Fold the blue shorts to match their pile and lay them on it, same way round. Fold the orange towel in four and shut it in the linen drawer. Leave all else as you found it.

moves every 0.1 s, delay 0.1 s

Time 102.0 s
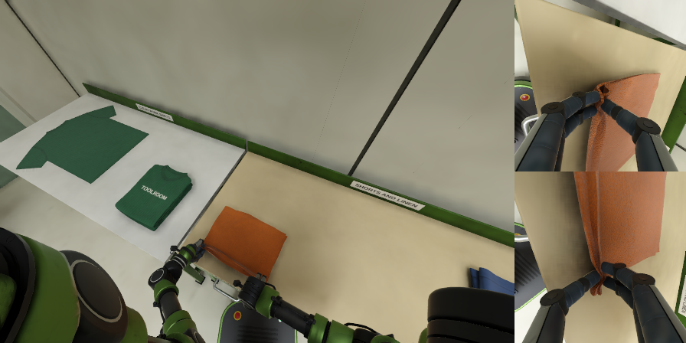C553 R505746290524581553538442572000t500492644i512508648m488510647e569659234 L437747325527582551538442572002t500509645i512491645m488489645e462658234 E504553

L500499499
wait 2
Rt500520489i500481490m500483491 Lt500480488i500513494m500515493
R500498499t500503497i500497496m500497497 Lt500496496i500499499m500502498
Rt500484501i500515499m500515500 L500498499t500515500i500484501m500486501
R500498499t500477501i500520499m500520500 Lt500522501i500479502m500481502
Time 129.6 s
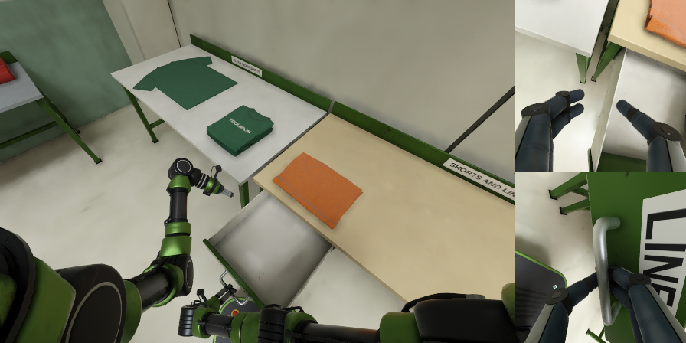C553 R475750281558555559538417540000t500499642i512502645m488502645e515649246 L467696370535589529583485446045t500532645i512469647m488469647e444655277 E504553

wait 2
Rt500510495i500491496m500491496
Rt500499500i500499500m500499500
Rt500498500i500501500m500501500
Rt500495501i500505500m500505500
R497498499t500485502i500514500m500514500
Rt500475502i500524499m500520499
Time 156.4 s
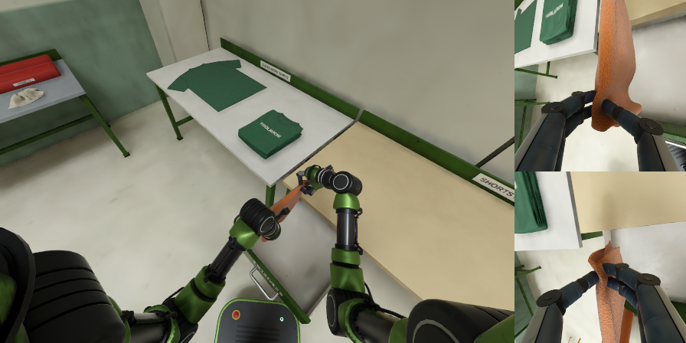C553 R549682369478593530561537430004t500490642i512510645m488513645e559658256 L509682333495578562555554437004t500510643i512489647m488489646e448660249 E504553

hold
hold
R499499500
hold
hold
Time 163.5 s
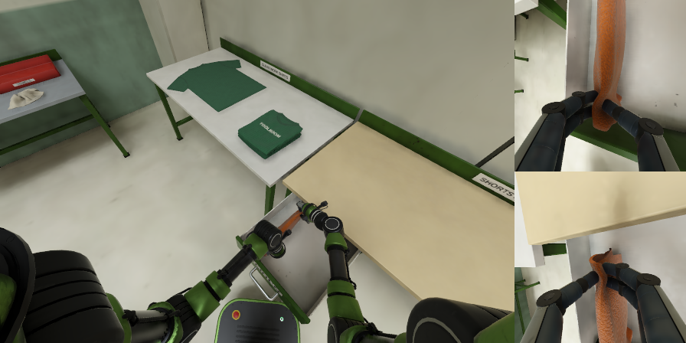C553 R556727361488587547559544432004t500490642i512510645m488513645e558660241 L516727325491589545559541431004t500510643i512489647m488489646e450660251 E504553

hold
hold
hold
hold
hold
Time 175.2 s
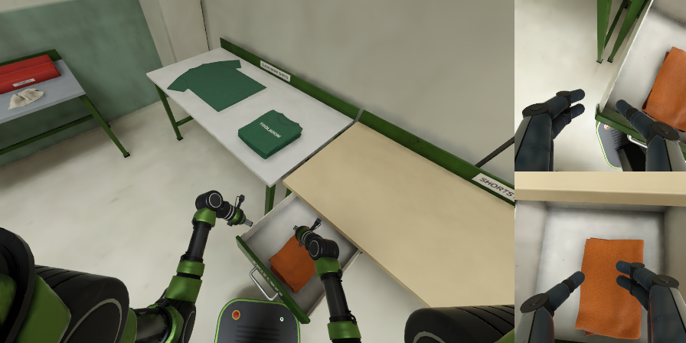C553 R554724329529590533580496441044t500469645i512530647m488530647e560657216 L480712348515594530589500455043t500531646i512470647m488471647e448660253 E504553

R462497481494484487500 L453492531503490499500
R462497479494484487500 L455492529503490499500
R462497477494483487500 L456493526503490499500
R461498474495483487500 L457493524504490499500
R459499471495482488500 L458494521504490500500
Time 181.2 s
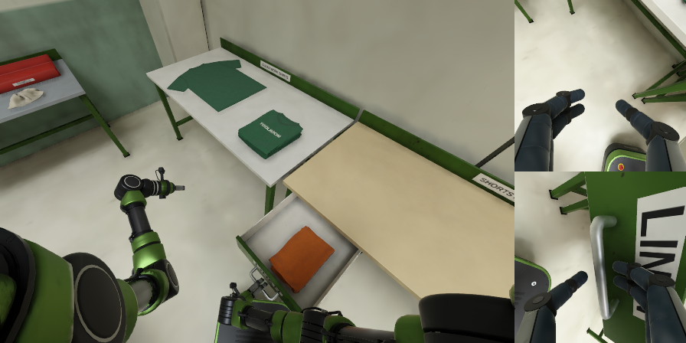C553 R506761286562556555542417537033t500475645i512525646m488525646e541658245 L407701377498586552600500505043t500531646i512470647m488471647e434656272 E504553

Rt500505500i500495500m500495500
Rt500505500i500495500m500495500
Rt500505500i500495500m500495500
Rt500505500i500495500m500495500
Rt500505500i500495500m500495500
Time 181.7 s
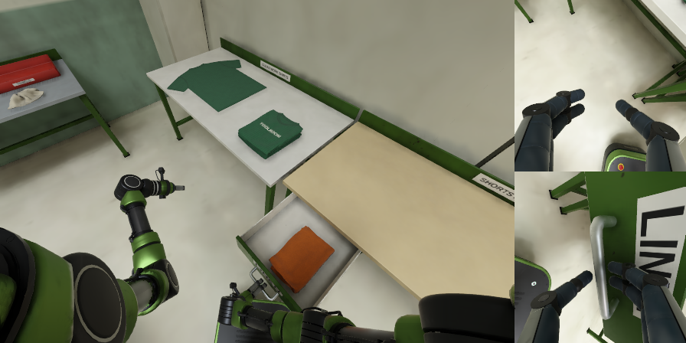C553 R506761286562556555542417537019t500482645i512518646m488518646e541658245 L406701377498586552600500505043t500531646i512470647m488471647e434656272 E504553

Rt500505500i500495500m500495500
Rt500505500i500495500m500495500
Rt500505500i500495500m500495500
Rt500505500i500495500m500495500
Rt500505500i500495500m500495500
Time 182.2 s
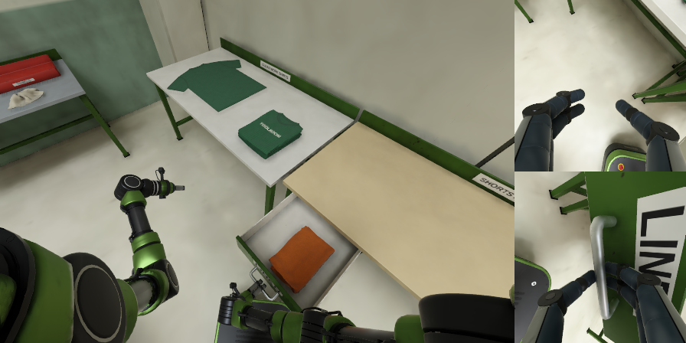C553 R506761286562556555542417537005t500489645i512511647m488511647e541658245 L406701377498586552600500505043t500531646i512470647m488471647e434656272 E504553

Rt500505500i500495500m500495500
Rt500499500i500495500m500495500
Rt500505498i500497499m500497499
Rt500515492i500490495m500490495
Rt500524486i500484491m500484491
Rt500525485i500482490m500482490
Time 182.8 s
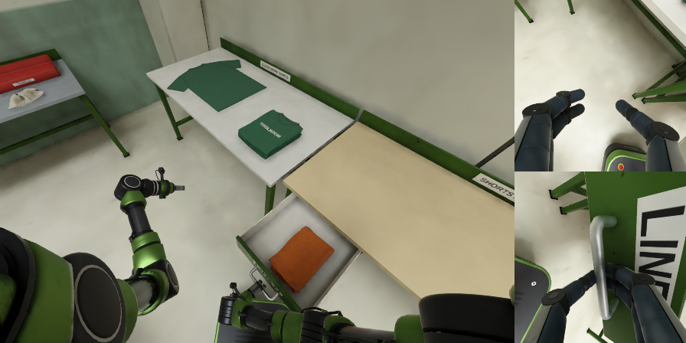C553 R506761286562556555542417537000t500494644i512505646m488506646e541658244 L406701377498586552600500505043t500531646i512470647m488471647e434656272 E504553

L501498498
Rt500521487
Rm500486493
R499497499i500486493
R502497501
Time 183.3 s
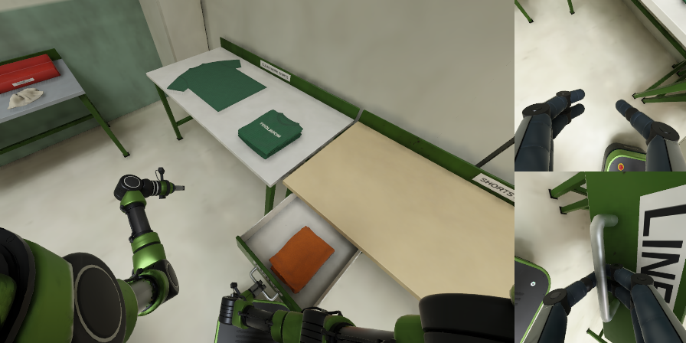C553 R506761286562556555542417537000t500496643i512503645m488503645e541658244 L406700376498586552600500505043t500531646i512470647m488471647e434656272 E504553

R506497504
R510496508
R514497512t500521488i500487493m500487493
R517497514
R520497517
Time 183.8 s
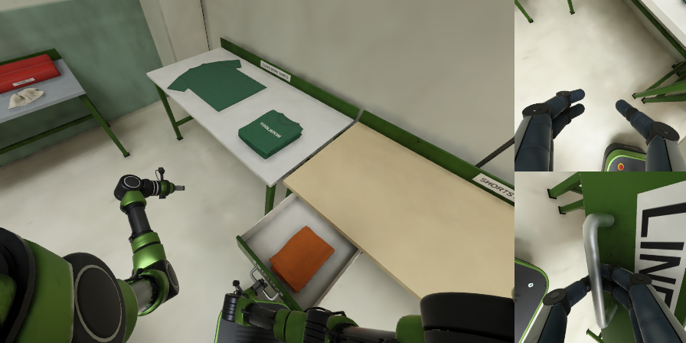C553 R510761290562556555542417537000t500496643i512500644m488500644e545659245 L407700376498586552600500505043t500531646i512470647m488471647e435656272 E504553

R523497520
R527497524500500500500t500521487
R532497528 L501499499
R536497531
R538497532t500517492i500492496m500492496
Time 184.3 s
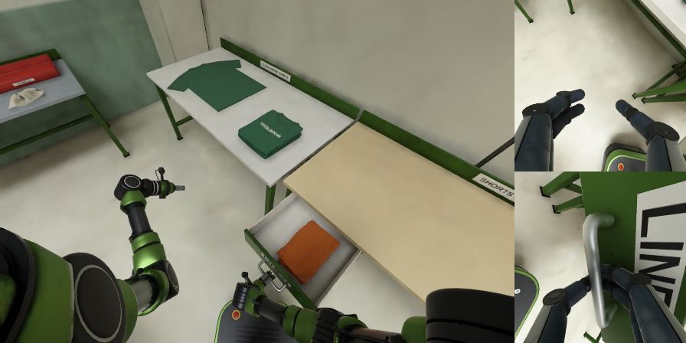C553 R522761300563556554541417537000t500496643i512500644m488500644e552659244 L407701376498586552600500505043t500531646i512470647m488471647e434656272 E504553

R538497533t500510495i500497498m500497498
R538497533t500504499i500502501m500502501
R538498533t500500501i500506502m500506502
R539498533
R538498532t500501500
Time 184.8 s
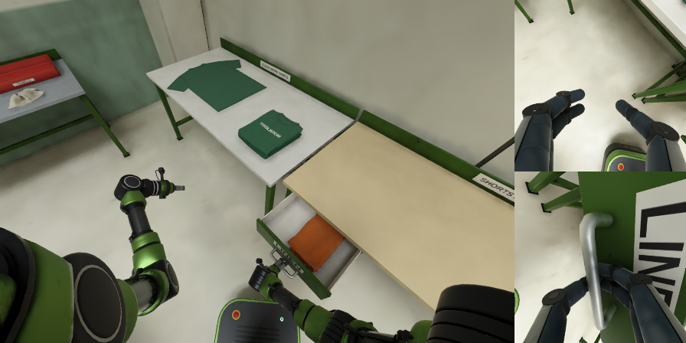C553 R536761313563556554542417537000t500493645i512502644m488502644e556660242 L407701376498586552600500505043t500531646i512470647m488471647e434656272 E504553

R539498533t500511495i500498499m500497499
R539499533t500520489i500490495m500490495
R539499533t500524485i500487493m500487493
R538498533i500487493m500487493
R538498533
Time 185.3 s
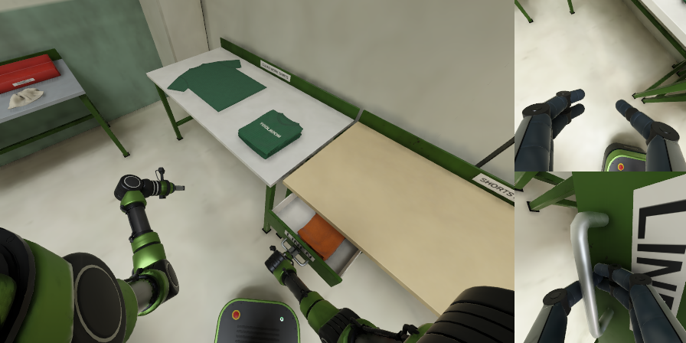C553 R552761327563555555541417537000t500496643i512500643m488500643e556660245 L407701376498586552600500505043t500531646i512470647m488471647e434656272 E504553

R538497533t500521488
R538497533
R537497531
R534497529
R529498525
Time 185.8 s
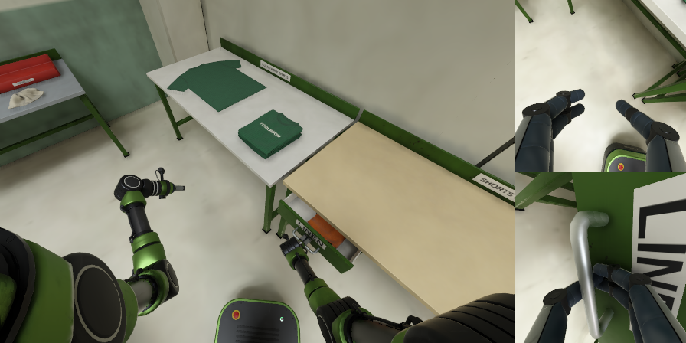C553 R568761341563555555541416537000t500496643i512499643m488499643e555659254 L407701376498586552600500505043t500531646i512470647m488471647e434656272 E504553

R524497520
R518497515
R513497511
R509497507
hold
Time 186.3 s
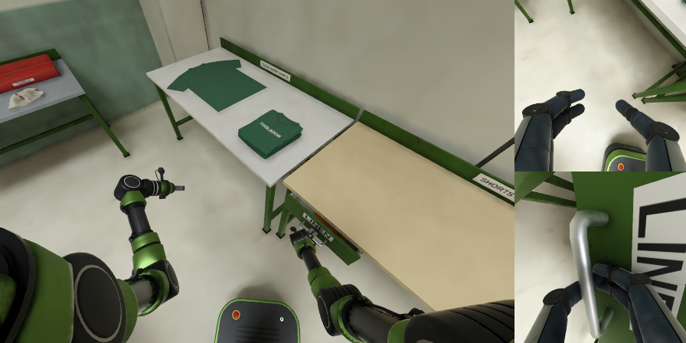C553 R576761348563555555541416537000t500496643i512499643m488499643e556657260 L406701376498586552600500505043t500531646i512470647m488471647e434656272 E504553

hold
hold
hold
R504498503
R506498505
R510497508
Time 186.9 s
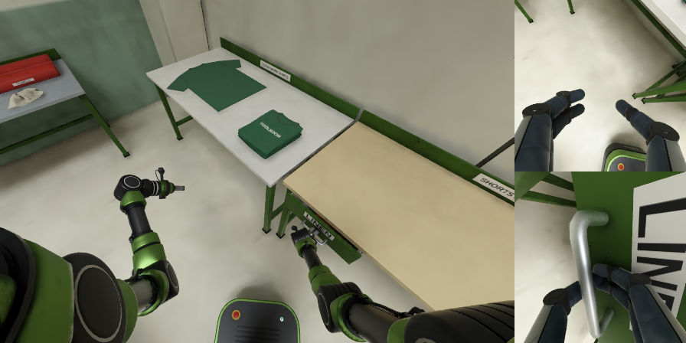C553 R577761349563555555541416537000t500496643i512499643m488499643e556657261 L406701376498586552600500505043t500531646i512470647m488471647e434656272 E504553

R511497509
R512497510
R511498509
R510498508
R508497506
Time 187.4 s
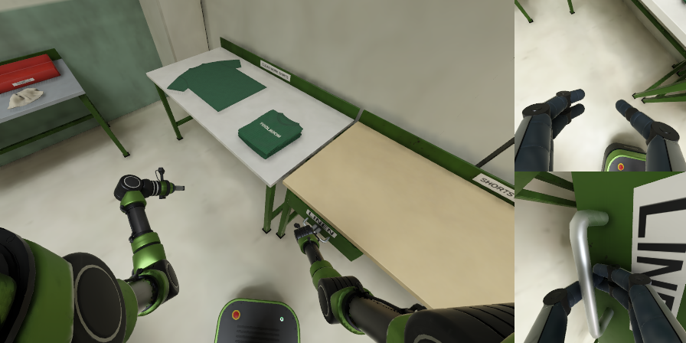C553 R581761352563555555541416537000t500496643i512499643m488499643e557656265 L406701376498586552600500505043t500531646i512470647m488471647e434656272 E504553

R506497504
R504497503
hold
hold
hold
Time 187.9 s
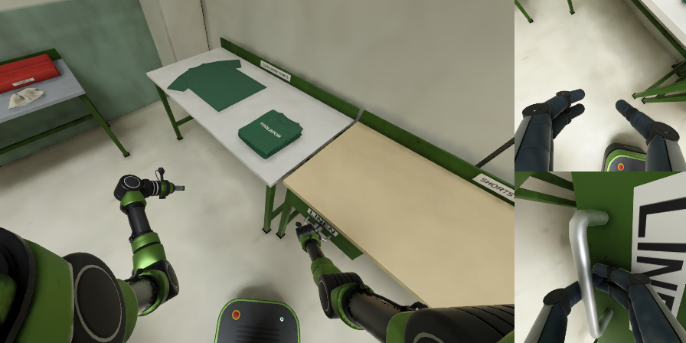C553 R583761353563555555541416537000t500496643i512498643m488499643e557656267 L407701376498586552600500505043t500531646i512470647m488471647e434656272 E504553

R505498504
R505498505t500521487
R506498505
R507498506
hold
hold
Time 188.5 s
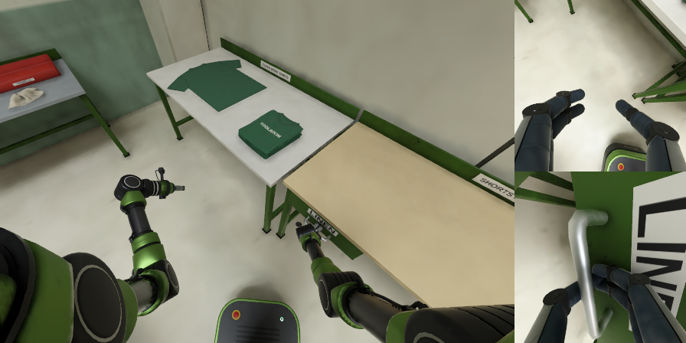C553 R583761354563554555540416537000t500496643i512498642m488498643e558656268 L407701376498586552600499505043t500531646i512470647m488471647e435656272 E504553

hold
R503498503t500518490i500494496m500494496
R500498500t500501497i500509501m500509501
R498498498t500481501i500520503m500520503
R495498496t500478502i500526504m500526504
R495498496t500474503i500528505m500528505
R496498497t500484501i500529503m500529503
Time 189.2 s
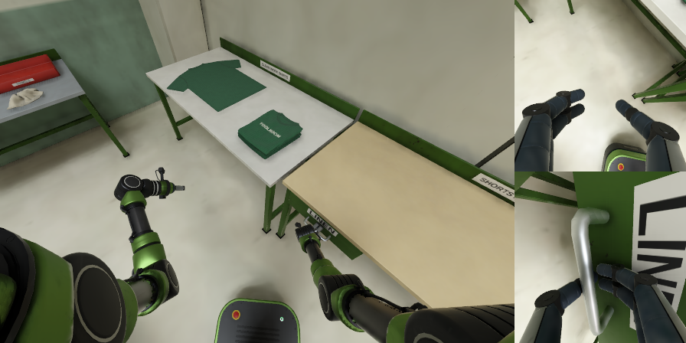C553 R581761352563555555541417537015t500479645i512511644m488511644e557656265 L406700376498586552600500505043t500531646i512470647m488471647e434656272 E504553

R498498499t500493501i500529502m500529502
R499498501t500498500i500528501m500527501
R500498502i500525501m500524501
Rm500521501
Ri500519501
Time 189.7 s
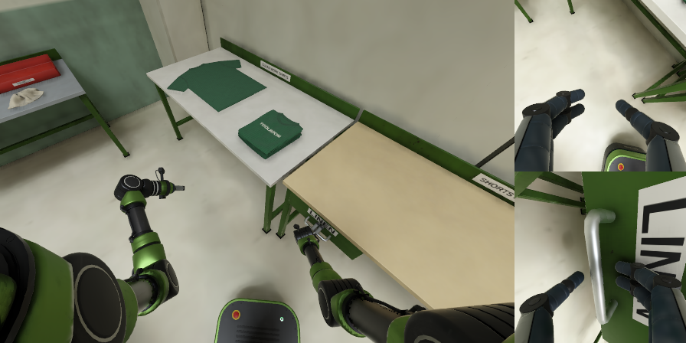C553 R580761350563556554541417537046t500468645i512532645m488532645e557657263 L407701376498586552600499505043t500531646i512470647m488471647e434656272 E504553

Ri500517502m500516502
Ri500516502
Ri500515503
R503497506i500514503m500514503
Rm500513503
Ri500513503m500512503
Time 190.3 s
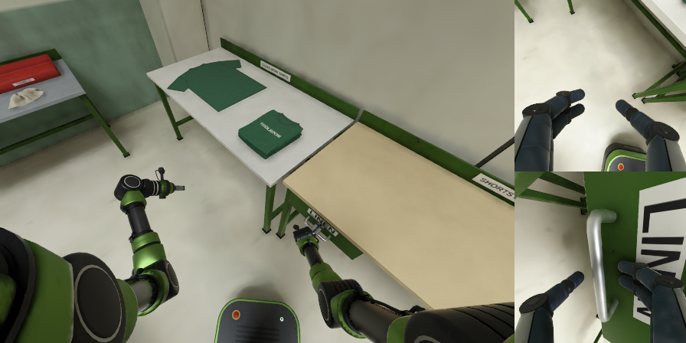C553 R579761350563555555541417537048t500468645i512533646m488534646e557657263 L407701377498586552600500505043t500531646i512470647m488471647e435656273 E504553

hold
Ri500512502m500511502
Ri500512502m500511502
R502496505
R497493501i500512502m500510502
R490488495i500511502
R483482487m500509501
R478477479i500506500m500504500
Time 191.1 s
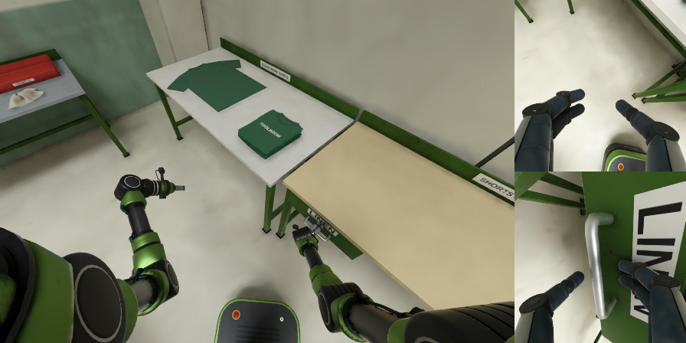C553 R577758349563555555541417537054t500468645i512539649m488539649e556658257 L406701376498586552600500505043t500531646i512470647m488471647e434656272 E504553

R474472473499500501500i500493499m500493499
R472468471499500502500i500489498m500490498
R473466471498500502500m500490498
R474466471498500502500i500494499
R476465471498500502500i500497499
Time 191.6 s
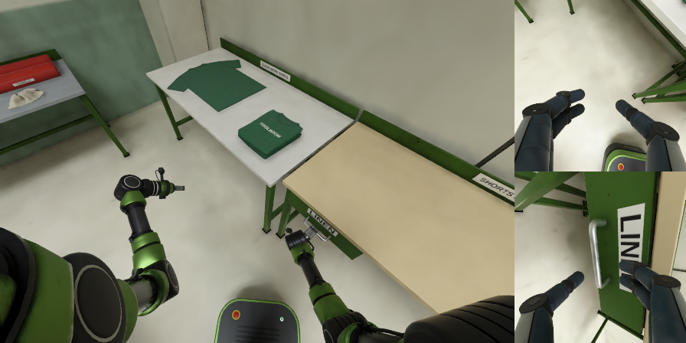C553 R565746338561558554543418538047t500468645i512532647m488532647e559660239 L406701376498586552600500505043t500531646i512470647m488471647e434656272 E504553

R477465471
R477464471499500502500
R478465472
R479468474499500501500
R483473477499500501500
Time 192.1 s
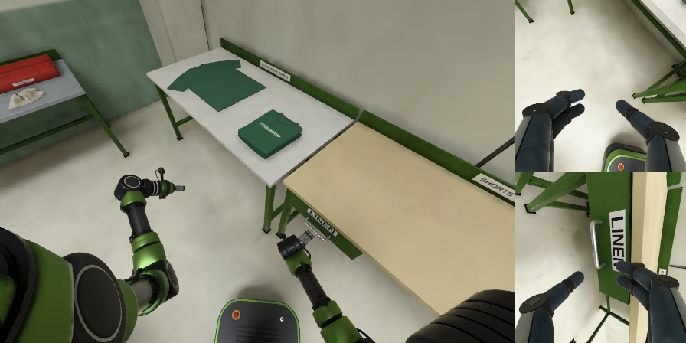C553 R555731326560561553545420540045t500468645i512530646m488531646e564659227 L406701377498586552600500505043t500531646i512470647m488471647e434656272 E504553

R487478482499500501500
R491485488
hold
hold
R500499499
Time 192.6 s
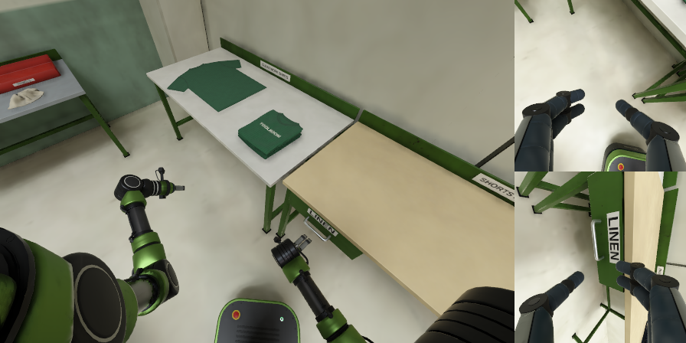C553 R550723320559562552546421541045t500468645i512530646m488531646e567658224 L406701377498586552600500505043t500531646i512470647m488471647e434656272 E504553

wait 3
E498500
E485498
E459496
E426493
E395490
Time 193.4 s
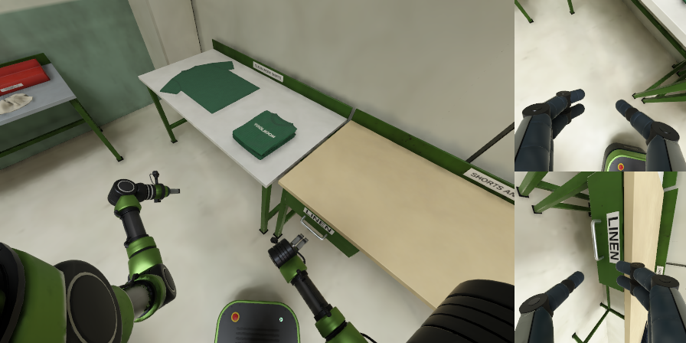C552 R541723324554562558542421545045t500468645i512530646m488531646e568658231 L393701366493586551599500515043t500531646i512470647m488471647e430656265 E499552

E371487
E356486
E352485
E360486
E379488
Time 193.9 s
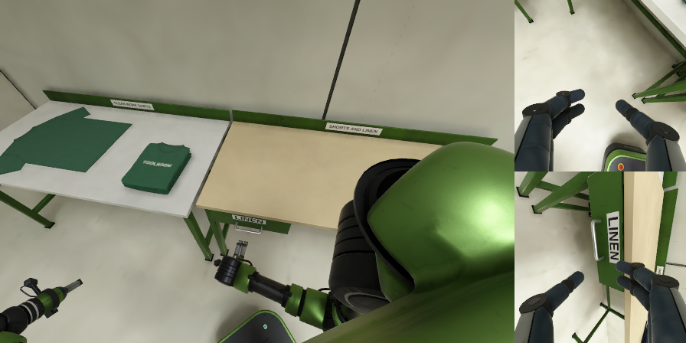C548 R471725326503562579502421562045t500468645i512530646m488531646e552660273 L331702260461586534565500576043t500531646i512470647m488471647e426657209 E458548

E407491
E442494
hold
hold
hold
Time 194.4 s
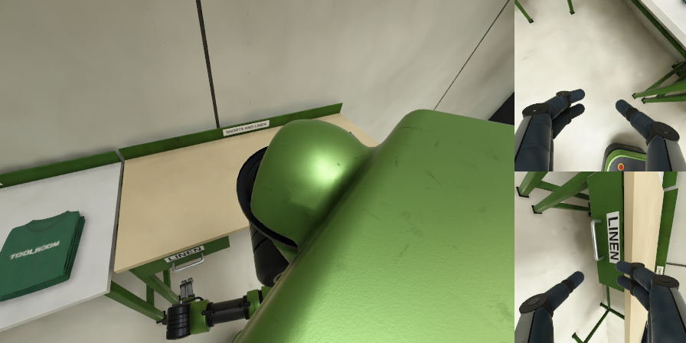C546 R436725306471562573477421557045t500468645i512530646m488531646e532660289 L334703191451586516529500596043t500531646i512470647m488471647e441658181 E434546

hold
hold
hold
hold
hold
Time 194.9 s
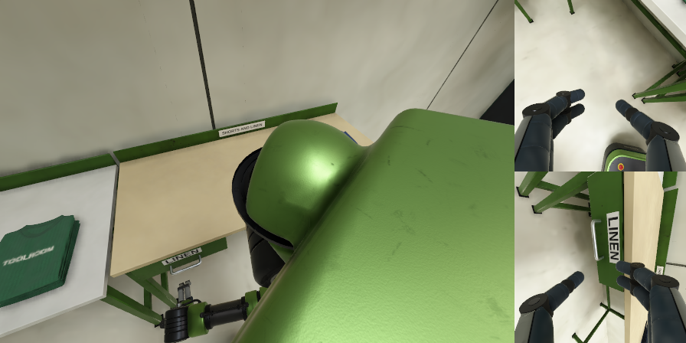C546 R436725305471562573477421557045t500468645i512530646m488531646e531660290 L334703189451586515529500596043t500531646i512470647m488471647e441658180 E434546

hold
hold
hold
hold
hold
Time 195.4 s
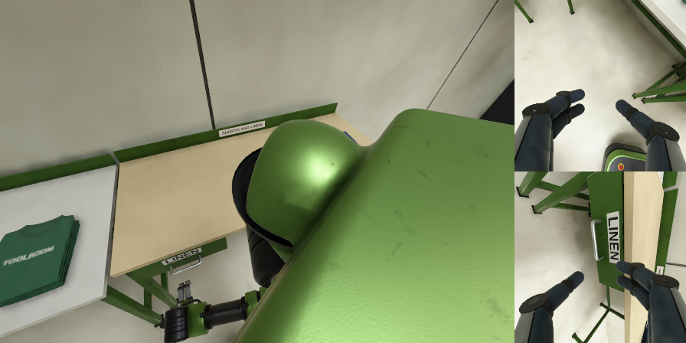C546 R436725305471562573477421557045t500468645i512530646m488531646e531660290 L334703189451586515529500596043t500531646i512470647m488471647e441658180 E434546

done
